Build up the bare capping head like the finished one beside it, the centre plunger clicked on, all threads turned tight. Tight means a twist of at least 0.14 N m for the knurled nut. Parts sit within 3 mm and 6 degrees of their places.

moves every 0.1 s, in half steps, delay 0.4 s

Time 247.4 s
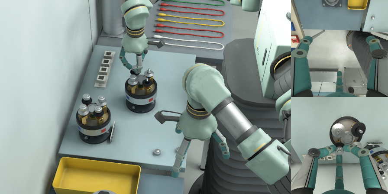C544 R494775575500600500441500419023t500481647i516510647m483509647e530724635 L535731443500600500459500591142t500582647i571459647m429459647e584702403

R503498503498350499500
R501498503499350502500
R501498503499350502500
R502498501499350502500
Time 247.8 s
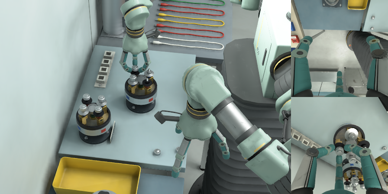C544 R494775575500600500515500401028t500478647i519511647m481510647e530718636 L535731443500600500459500591142t500582647i571459647m429459647e584702403

R504498501500350500500
R504498501500350500500
R503498503500350500500
R501498503500350500500
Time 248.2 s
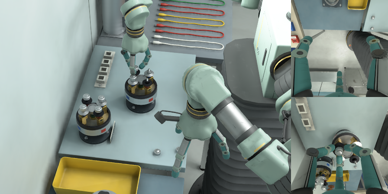C544 R494775575500600500583500445028t500478647i519512647m481511647e530712636 L535731443500600500459500591142t500582647i571459647m429459647e584702403

R501498503500350500500
R502498501500350500500e500482494
R502498501498350499500
R503498503498350499500
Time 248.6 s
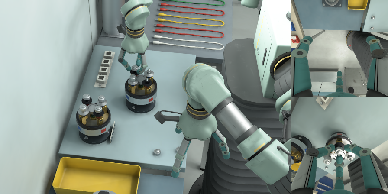C544 R494775575500600500597500525028t500478647i519512647m481511647e530708636 L535731443500600500459500591142t500582647i571459647m429459647e584702403

R503498503498352499500
R503496503499350502500
R504498501499350502500
R502498501500350500500
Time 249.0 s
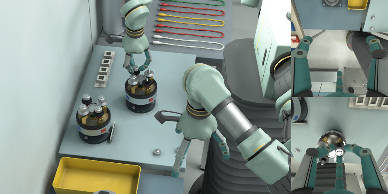C544 R494775575500600500546500589028t500478647i519512647m481511647e530704635 L535731443500600500459500591142t500582647i571459647m429459647e584702403

R501498503500350500500
R501498503500376500500
R501498503500420500500
R504498501500462500500
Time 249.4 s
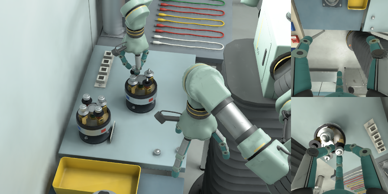C544 R494775575500600500466500594028t500478647i519512647m481511647e530701634 L535731443500600500459500591142t500582647i571459647m429459647e584702403

hold
hold
hold
Rt500505500i496497500m504498500
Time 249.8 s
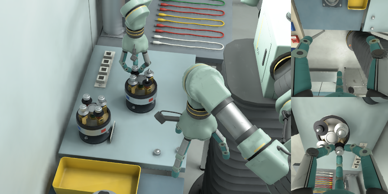C544 R494775575500600500415500552028t500478647i519512647m481511647e530698633 L535731443500600500459500591142t500582647i571459647m429459647e584702403

R501498503500502500500t500506500m505498500
R501498503500506500500t500506500i495497500m505498500
R501498503500514500500i497498500m505497500
R502498501500552500500t500505497i494496497m505497497
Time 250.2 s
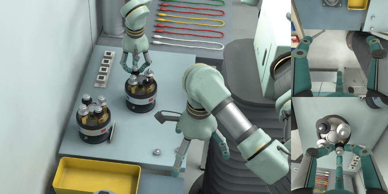C544 R494775575500600500410500543028t500478647i519511647m481511647e530698633 L535731443500600500459500591142t500582647i571459647m429459647e584702403

R501498503500594500500t500514492i483490489m516490490
R501498503500628500500t500522487i473485481m524485482
R501496503499642502500t500517491i478488486m520488487
R502496501499646502500i479489488m519488488
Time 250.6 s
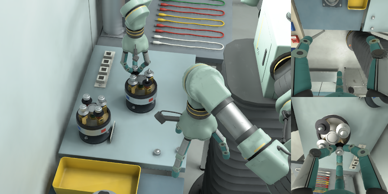C544 R494775575500600500412500547020t500482648i516509648m485509648e530698633 L535731443500600500459500591142t500582647i571459647m429459647e584702403

R504496501499648502500t500518491i478488486m520487487
R504496501500648500500t500520490i475486484m523486485
R503496503500650500500t500522488i473485481m525484482
R501496503500648500500t500523487i471484480m527484481e496528501
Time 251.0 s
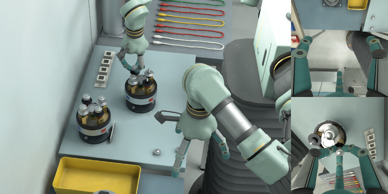C544 R494775575500600500460500592017t500484646i515508646m486509646e530700634 L535731443501600500459500591142t500582647i571459647m429459647e584702403

R501496503500648500500
R501496503500648500500
R504498501500648500500
R504498501500648500500
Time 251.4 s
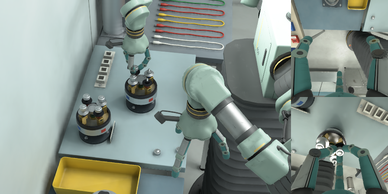C544 R494775575500600500530500595017t500484646i515508646m486509646e530703635 L535731443500600500459500591142t500582647i571459647m429459647e584702403

R504496501500648500500
R502496501500648500500
R502496501500648500500
R504496501500648500500
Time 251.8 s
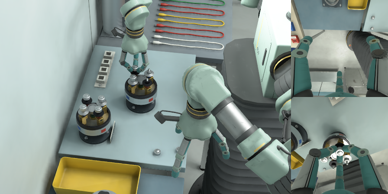C544 R494775575500600500591500542017t500484646i515509646m486509646e530708636 L535731443500600500459500591142t500582647i571459647m429459647e584701403

R503496503500648500500
R503496503500648500500
R503498503501648498500t500517491i476489486m519485487
R504498501501650498500t500518490i474491484m518483486e498542493
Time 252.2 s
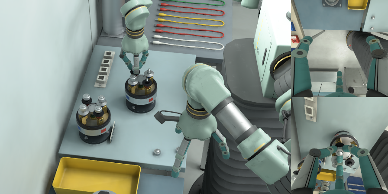C544 R494776575500600500588500453017t500484646i515509646m486509646e530712636 L535731443500600500459500591142t500582647i571459647m429459647e584701403

R504496501500642500500t500520489i469492482m518478484
R504496501500604500500t500522488i468495481m519475482
Rt500523487i467496480m519473481
R502496501500522500500i471500484m519470480
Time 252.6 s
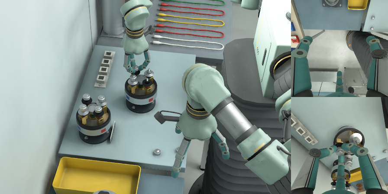C544 R494776575500600500526500403017t500484646i517503646m490513646e530717636 L535731443500600500459500591142t500582647i571459647m429459647e584702403

Ri471502484m518468480
Rt501522487i471503484m517466479
Rt501522487i471504484m517465479
Rt500512494i486498493m512482490
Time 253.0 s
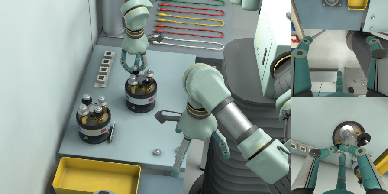C544 R494776575500600500472500404016t500485646i514499644m491516646e530722636 L535731443500600500459500591142t500582647i571459647m429459647e584701403

R501496503500498500500t500501500i500499500m501500500
R501496503500474500500t500499500i501501500m499501500
R502496501500432500500t500498500i501502500m497501500
R502496501500394500500t500497499i501503499m496501500
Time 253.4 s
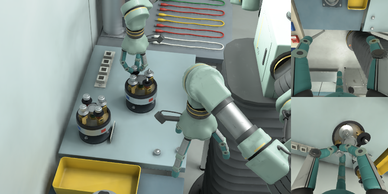C544 R494776575500600500471500404016t500485646i513500644m490516646e530722636 L535731443500600500459500591142t500582647i571459647m429459647e584701403

R501496503500370500500t500496500i502502500m496501500
R501496503498362499500t500497500i502502500
R501496503498358499500m499500500
R501496503498382499500
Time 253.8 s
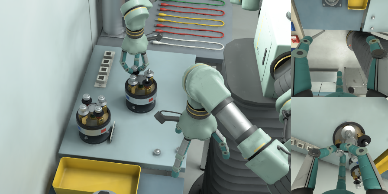C544 R494775575500600500490500401021t500482646i517500645m488518646e530721636 L535731443500600500459500591142t500582647i571459647m429459647e584701403

R502496501499422502500
hold
R504498501
hold
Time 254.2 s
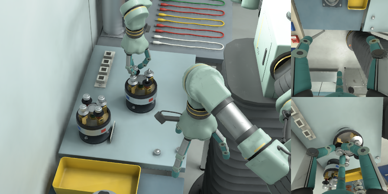C544 R494775575500600500561500421026t500479646i519503645m486518646e529716636 L535731443500600500459500591142t500582647i571459647m429459647e584701403

hold
Rt500501500i498505501m498496500
R501498503500502500500t500504501i495505502m499490501
Rt500504500
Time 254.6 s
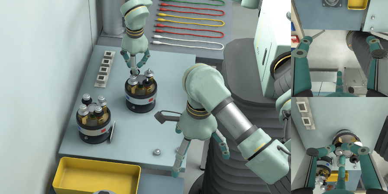C544 R494775575500600500579500438026t500479646i519503645m486518646e530713636 L535731443500600500459500591142t500582647i571459647m429459647e584701403

Rt500505500i495501500m501494500
R504498501500504500500t500502499i497500499m501498499
R504498501500510500500t500510495i487493493m513493493
R504498501500520500500t500518490i478487485m523487485
R504496501500536500500t500523487i472484479m529483479
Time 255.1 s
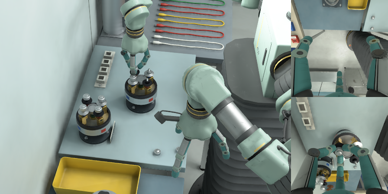C544 R494775575500600500578500438022t500481647i516508647m483511647e530713636 L535731443500600500459500591142t500582647i571459647m429459647e584701403

R503496503500574500500m528483480
R503496503500604500500m526483481
R503496503500592500500t500516492i477490487m519486488
Rt500515493i477494488m514485490
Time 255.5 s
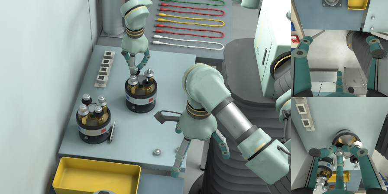C544 R494775575500600500575500434018t500484646i514507646m485511646e530714636 L535731443500600500459500591142t500582647i571459647m429459647e584701403

Ri477497489m513482490
Rt500515492i478499489m513480489
Rt500518490i475497486m515478486
Rt500520489i472496484m518476484
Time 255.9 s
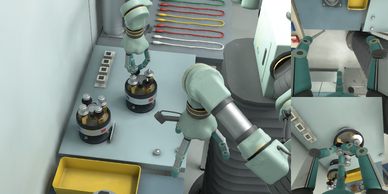C544 R494775575500600500539500408017t500484646i516502645m490514645e530717636 L535731443500600500459500591142t500582647i571459647m429459647e584701403

Rt500522487i470495481m520474481
Ri470496481
R502494501i470497482m519473481
Rm519472481
hold
Ri469498482m518471481
hold
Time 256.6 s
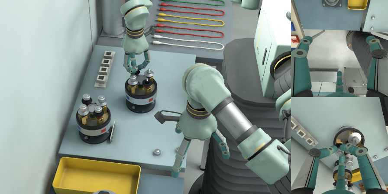C544 R494775575500600500531500405016t500484646i514501645m489514645e530717636 L535731443500600500459500591142t500582647i571459647m429459647e584701403

hold
R500494500500530500500t501522488i469499482m518470480
R500494500500552500500
R500494500500552500500t501522487i469501482m518469480
hold
R501494503499514502500t501522487m517468479
Rt501522487i468502482
hold
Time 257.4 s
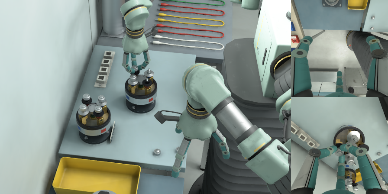C544 R494775575501600500516500401016t500484646i514501645m489514646e529718636 L535731444500600500459500591142t500582647i571459647m429459647e584701403

Rt501522487i468503483m516466479
Rt501512494i484497492m512483490
R499492502t500501500i500499500m501500500
Rt500499500i502501500m499501500
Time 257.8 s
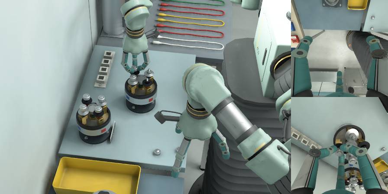C544 R494775575500600500507500400016t500484646i514502645m488514646e530719636 L535731443500600500459500591142t500582647i571459647m429459647e584701403

R501490503t500498500i502502500m497501500
R504480499t500497499i502503499m496500499
R505460497500496500500t500492499i507507500m492501500
R510444484500480500500t500492500i507509501m491500501
R515434461500454500500m493499501
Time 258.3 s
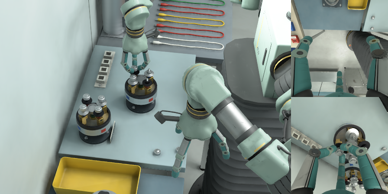C544 R494775575500600500507500400020t500482647i516501646m488516646e530718636 L535731443500600500459500591142t500582647i571459647m429459647e584701403

R524444436501428498500i502505501m496498501
R527462419500408500500m498498500
R533486410500396500500i500502500
R534502406498392499500
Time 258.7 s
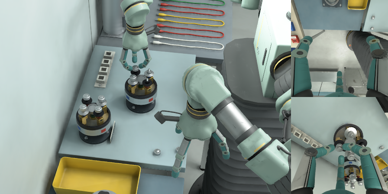C544 R494770574500600500509500400032t500475646i521507645m481516646e529715636 L535731443500600500459500591142t500582647i571459647m429459647e584701403

R534514406498392499500i500501500
R533522408498394499500
R533530408500394500500
R533534410500394500500
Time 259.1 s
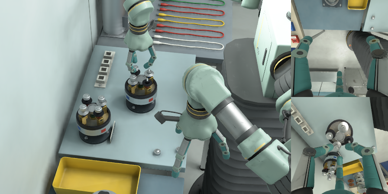C544 R498763563500600500551500414037t500473646i523512646m477514647e526708627 L535731443500600500459500591142t500582647i571459647m429459647e584701403

R533540408500394500500
R533542410498396499500e491522415
R533548410498398499500
R532552412497398501500
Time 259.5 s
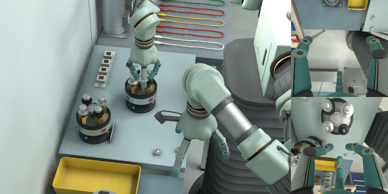C544 R503766547500600500591500458038t500473646i523513646m477514646e523707615 L535731443500600500459500591142t500582647i571459647m429459647e584701403

R531556413497398501500
R531560415497400501500
R530566417500404500500
R529574421500408500500
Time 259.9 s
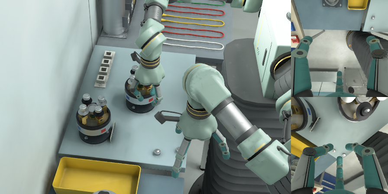C544 R508774532501600500599499516038t500473646i523513646m477514646e521709601 L535731443500600500459500591142t500582647i571459647m429459647e584701403

R524578434499424502500
R518582453497444501500
R511574474497468501500
R505560491
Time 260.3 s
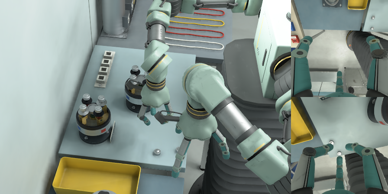C544 R512784518501600500575499566038t500473646i523513646m477514646e522713587 L535731443500600500459500591142t500582647i571459647m429459647e583701403

R503542499
R501526503
R504514501
R504506501
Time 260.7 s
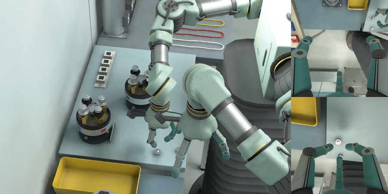C544 R515797508500600500546499589038t500473646i523513646m477514646e524721576 L535731443500600500459500591142t500582647i571459647m429459647e583701403

hold
hold
hold
R501496503
